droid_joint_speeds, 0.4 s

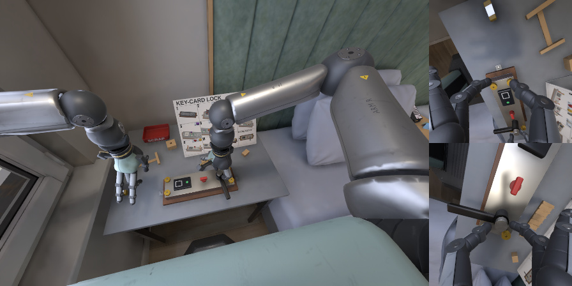R joints 102 26 -111 121 -72 2 157, 415 -97 107, 0 -1 -100, 90 44 0, 31, tips 0 -25 145, 23 101 131, 0 23 147, -23 102 129. L joints 113 44 -114 125 -74 9 -32, 433 202 163, 0 0 -100, 93 -36 0, 31, tips 0 25 145, 23 -102 129, 0 -24 146, -23 -102 129. Torso joints 649. Base. Camera 130 -15 656, 63 -13 -77, -20 -98 0

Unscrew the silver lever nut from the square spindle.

[0.00, 0.01, 0.01, 0.00, 0.00, 0.00, 0.11, 0.75, 0.000, 0.000, 0.000, 0.000, 0.000, 0.000, 0.000, 0.000, 0.000, 0.000, 0.000, 0.000, 0.00, 0.00, 0.00, 0.00, 0.00, 0.01, 0.00, 0.75, 0.000, 0.000, 0.000, 0.000, 0.000, 0.000, 0.000, 0.000, 0.000, 0.000, 0.000, 0.000, -0.002, 0.000, 0.000, 0.000]
